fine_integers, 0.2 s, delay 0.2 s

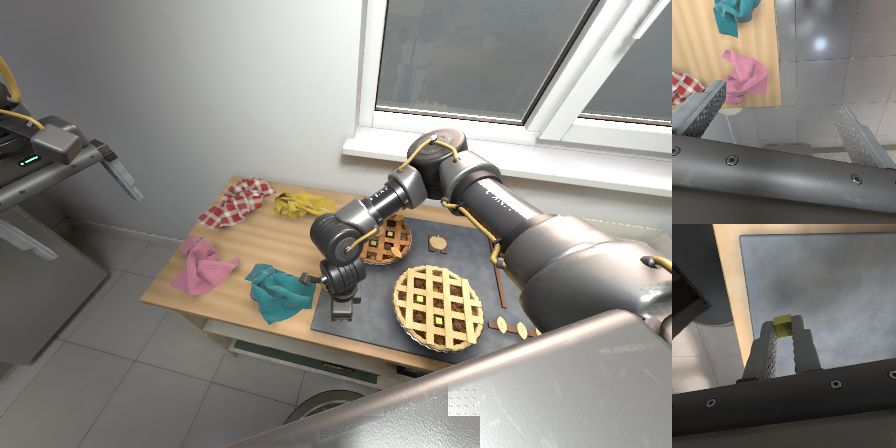R 365 -104 79, 0 0 -100, 96 -29 0, 17. L 438 239 469, 1 0 -100, -70 71 0, 110. Base. Head -16 50. Camera 124 -21 732, 62 -18 -77, -28 -96 0
36474,-10402,7871,25190,18738,10,1667,43786,23924,46898,-11947,28984,-4,11000,0,0,0,-2794,8727

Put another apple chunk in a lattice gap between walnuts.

36424,-13356,9078,25383,18463,1,1406,43775,23937,46902,-11946,28981,-2,11000,15,-2,1,-2808,8708
